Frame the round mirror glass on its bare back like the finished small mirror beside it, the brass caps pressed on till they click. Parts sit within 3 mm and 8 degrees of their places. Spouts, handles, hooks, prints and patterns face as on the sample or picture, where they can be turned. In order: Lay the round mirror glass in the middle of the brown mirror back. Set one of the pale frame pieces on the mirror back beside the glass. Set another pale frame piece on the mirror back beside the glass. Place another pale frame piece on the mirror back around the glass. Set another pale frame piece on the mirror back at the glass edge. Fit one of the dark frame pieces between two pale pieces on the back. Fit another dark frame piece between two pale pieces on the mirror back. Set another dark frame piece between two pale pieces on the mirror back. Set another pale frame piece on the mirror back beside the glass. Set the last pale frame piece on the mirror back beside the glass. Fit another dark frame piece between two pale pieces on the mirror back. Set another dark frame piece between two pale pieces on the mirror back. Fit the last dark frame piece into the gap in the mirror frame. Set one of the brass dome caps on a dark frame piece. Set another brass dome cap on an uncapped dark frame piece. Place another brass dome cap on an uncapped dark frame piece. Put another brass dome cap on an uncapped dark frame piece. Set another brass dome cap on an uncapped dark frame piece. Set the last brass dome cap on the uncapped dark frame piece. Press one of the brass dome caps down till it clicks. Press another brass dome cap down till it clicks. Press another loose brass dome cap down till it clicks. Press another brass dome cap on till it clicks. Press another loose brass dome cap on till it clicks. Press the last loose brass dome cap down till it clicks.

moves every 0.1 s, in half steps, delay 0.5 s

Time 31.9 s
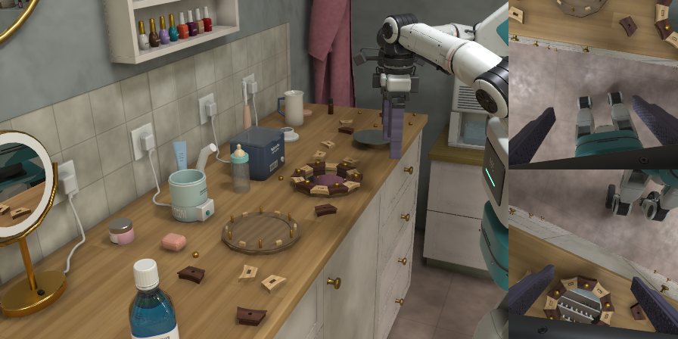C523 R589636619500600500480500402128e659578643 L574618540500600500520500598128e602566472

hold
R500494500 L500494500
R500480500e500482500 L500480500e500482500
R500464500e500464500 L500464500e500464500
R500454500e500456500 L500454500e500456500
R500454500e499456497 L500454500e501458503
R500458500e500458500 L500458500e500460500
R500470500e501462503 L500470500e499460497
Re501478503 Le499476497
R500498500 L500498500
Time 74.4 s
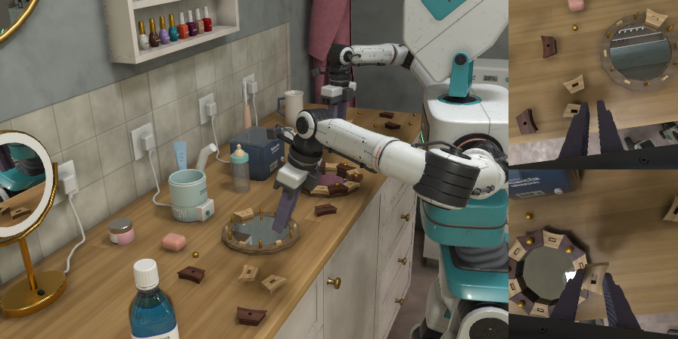C523 R554651657491600500569506572032e624595694 L505653513472595515549500587014e569594443

R455526403489490476500e400492427
R458528402491490477500
R458528405491490477500
R457528404490490475500
R456528406492490476500
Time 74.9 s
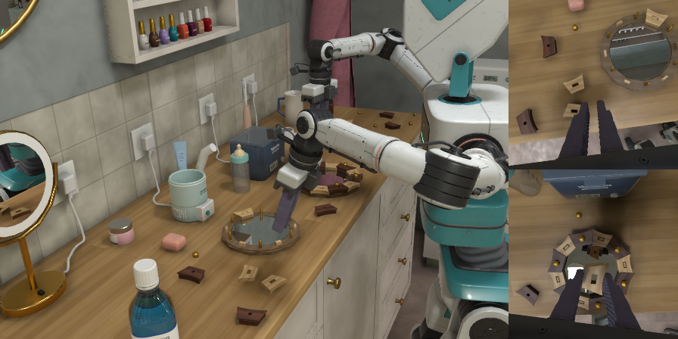C523 R539647632503600497562500578032e597585679 L505653513472595515549500587014e569594443

R453528406494492484500
R448528410494494494500
R440530415499498509500
R432532417505500522500
R432534424506500528500
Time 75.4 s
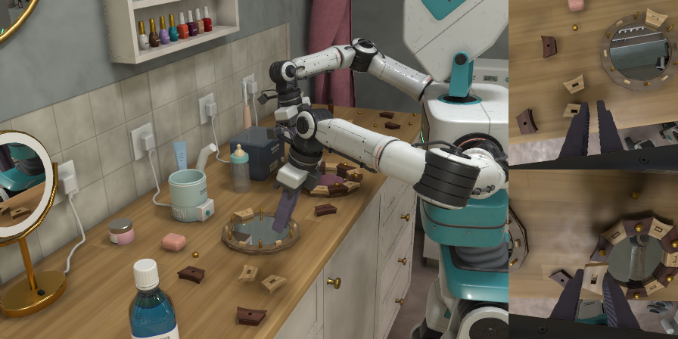C523 R529654608525596490555494583032e576588660 L505653513472595515549501587014e569594443

R437536434506502528500
R457540459503502521500
R477540483
R491526499
hold
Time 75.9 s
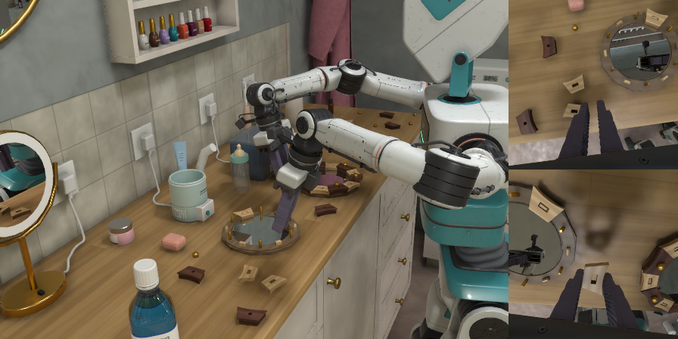C523 R513663584523597491551496586032e562597631 L505653513472595515549500587014e569594443

hold
R500498500
R500500500
R500508500
R499518502500498500500
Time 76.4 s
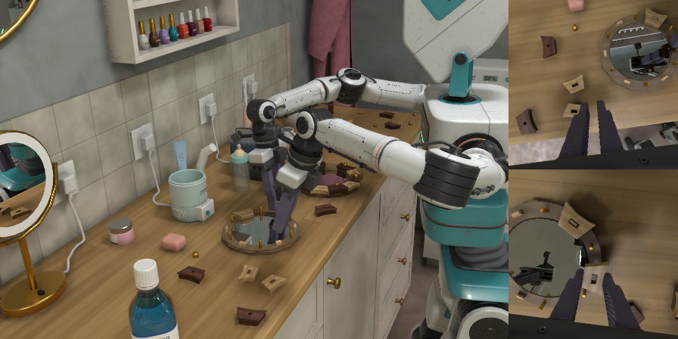C523 R506671576512599493552500585032e561602622 L505653513472595515549500587014e569594443

R497520501
R498516499
R500514500
R502516501
R500512500
hold
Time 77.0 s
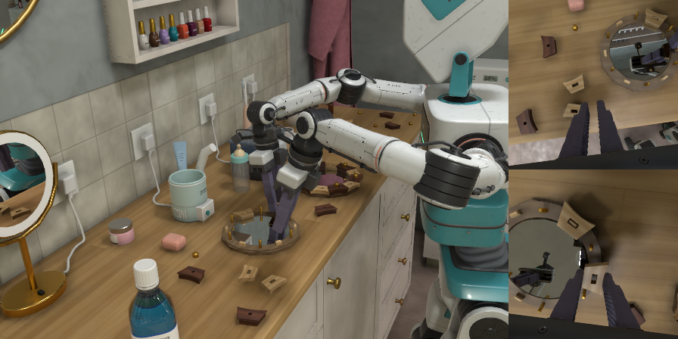C523 R506674576512599493552500586032e560603622 L505653513472595516549500587014e569594443

R500500500
hold
R499500502500500500514 L502498501
L515492510498500499500
R500500500 L533482516496500500500
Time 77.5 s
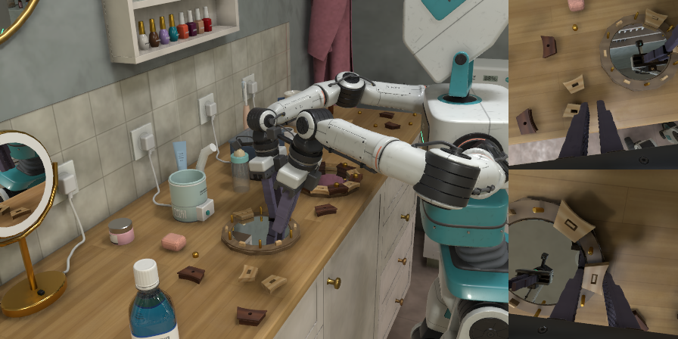C523 R506677576512599493552500586032e560605622 L505653513472595516549500587014e569594443

L555470521491498499500
R500496500 L574462521490498496500
R500476500 L585460511497500498500
R502454504 L592462497506502499500
R510432521 L592466478515502498500
R520418543 L588468466523504498500
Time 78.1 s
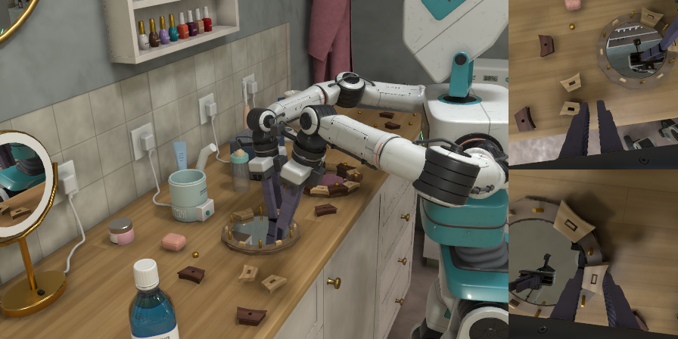C523 R506677576512599493551500586032e560605622 L508651515472595514549502587014e569593444

R526420564e524442563 L586470462524504499500
R532432577 L585468459522504499500
R539456588501504498500 L581460459514502500500
R543480596503508499500 L577450461
R546498600502508501500 L568440467489498498500
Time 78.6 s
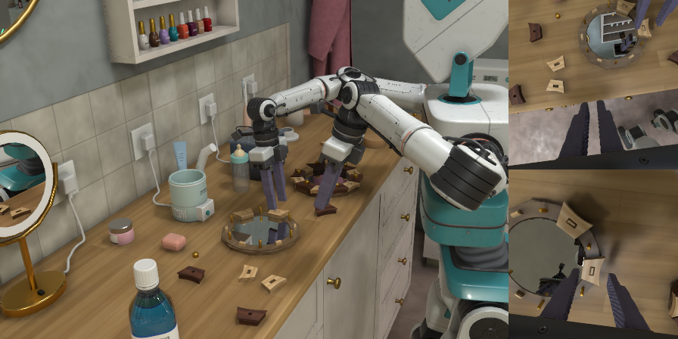C523 R507666579512599493551500586046e562597628 L533640515472594517549498587014e581600435

R546508600502508501500 L559436471478498498500e478436512
R546512600502508501500 L543446480478498498500
R546512600502508501500 L526462488483498497500
R547512598504508500500e563500573 L511478493491498499500
R547512598504508500500e565502565
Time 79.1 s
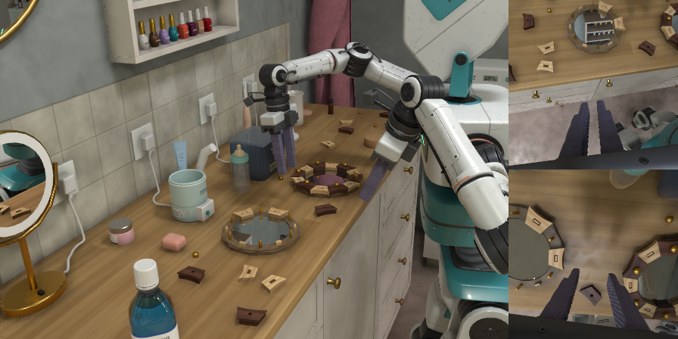C523 R516653600511599493554500584046e570587647 L553630505471591531551487585014e591616429

R547510598502508501500
R546510600502508501500
R546512600502508501500
R546512600504508500500
R546510600504508500500
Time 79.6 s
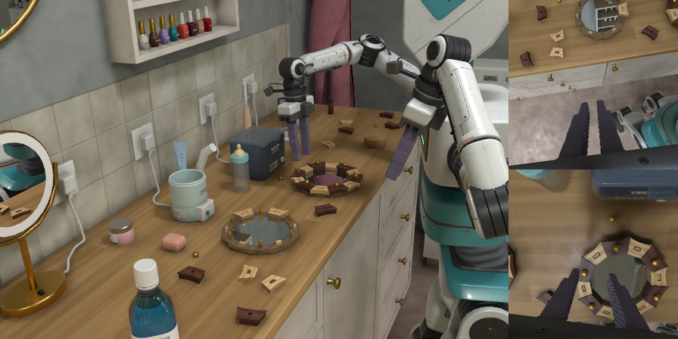C523 R528656627508600494560500580046e586587671 L563618500471594516549500587014e587602432

R547510598502508501500e572524536
R548512599502508501500
R546512600503508502500
R546512600503508502500
R546512600504508500500
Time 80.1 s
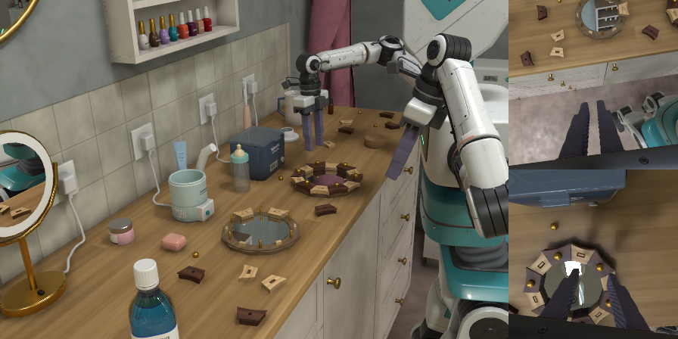C523 R542659657505600496567500574046e610594690 L563618500471594516549500587014e587602432

R543512601504510500500
R538516600503514502500
R524524600503518502500
R507532594503522502500e506508502
R494530572504522500500e491496499
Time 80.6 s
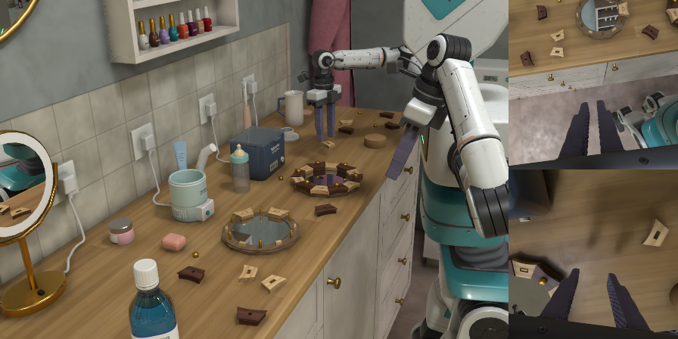C523 R554662682503600496572501569046e626601697 L563618500471594516549500587014e587602432

R490522546504518500500e488500500
R492512521504510500500
hold
hold
hold
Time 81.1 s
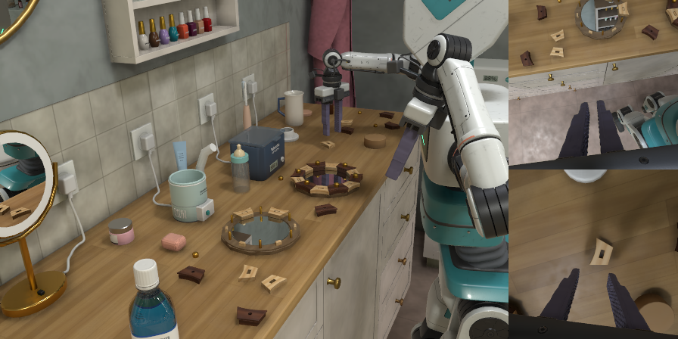C523 R562668709501600498582501558046e635609699 L563618500471594516549500587014e587602432

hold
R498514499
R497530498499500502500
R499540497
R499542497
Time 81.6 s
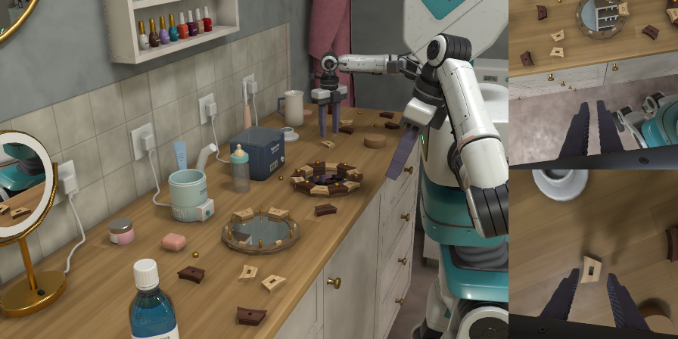C523 R560671715500600500586500551046e633609699 L563618500471594516549500587014e587602432

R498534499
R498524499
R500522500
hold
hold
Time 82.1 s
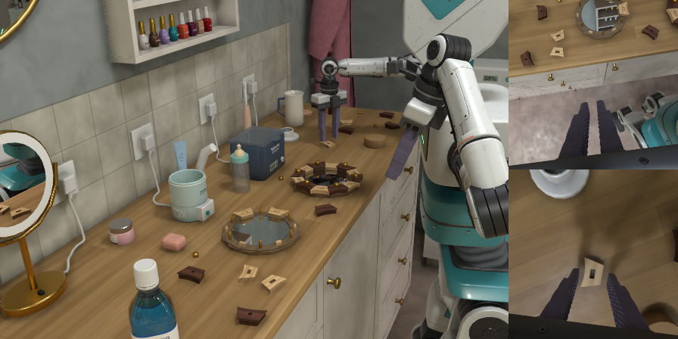C523 R560677715500600500586500551046e633610699 L563618500471594516549500587014e587602432

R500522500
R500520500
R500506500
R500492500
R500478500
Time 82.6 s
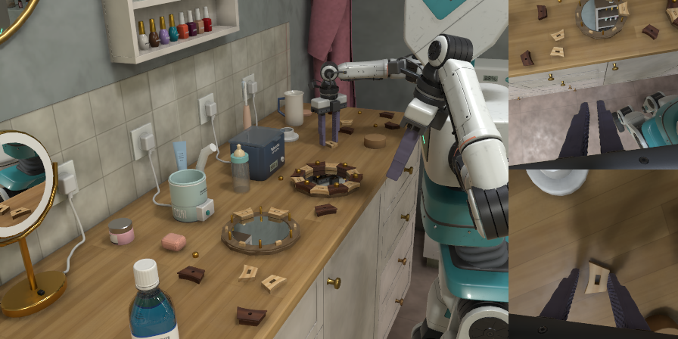C523 R560679715500600501586499551047e633610699 L563618500471594516549500587014e587602432

R498468499
R498478499
hold
hold
hold
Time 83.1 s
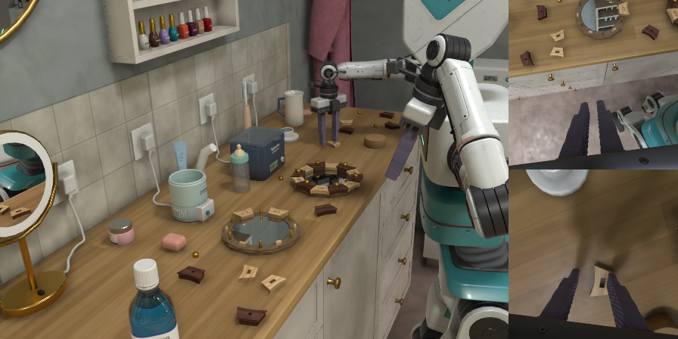C523 R560678715500600500586500551046e633610699 L563618500471595516549500587014e587602432

R518496502503502502500
R537492505508504503500
R558486509513508506500
R566484511515508507500
R558488509513508506500
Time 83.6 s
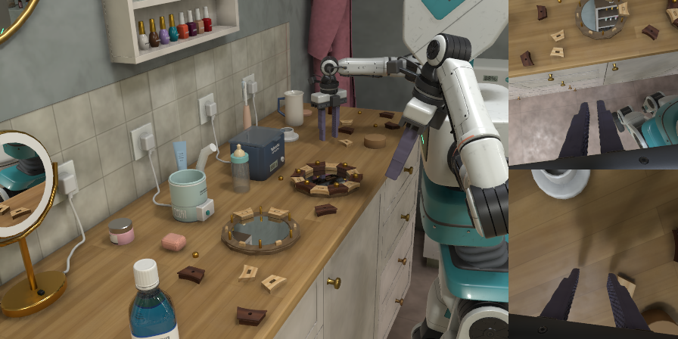C523 R560675715500600500586500551046e633610699 L563618500471594516549500587014e587602432

R539492506508506505500
R519496503
hold
hold
hold
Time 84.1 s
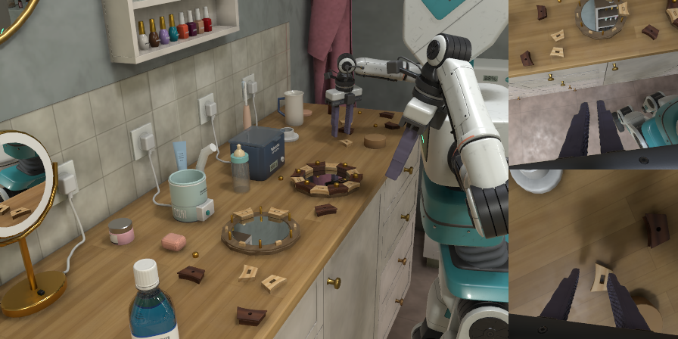C523 R572672717495599510589500546046e647617699 L563618500471594516549500587014e587602432

R501514498
R501528498499498497500
R503540499
R500542500
R501534498
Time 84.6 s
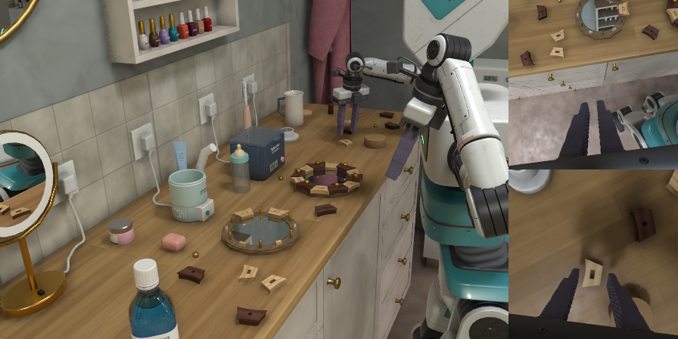C523 R576671717493599513590500544046e653622698 L563618500471594516549500587014e587602432

R500524500
R500512500
R500504500
hold
hold
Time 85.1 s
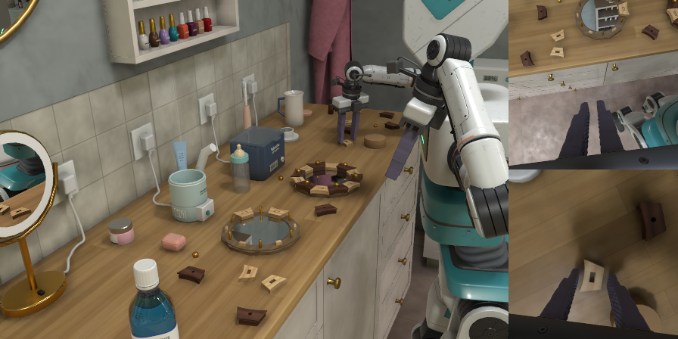C523 R577679717495599512589499545046e654622697 L563618500471594516549500587014e587602432

R500500500500500500492
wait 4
R500500500500500500492
hold
R500500500500500500492
hold
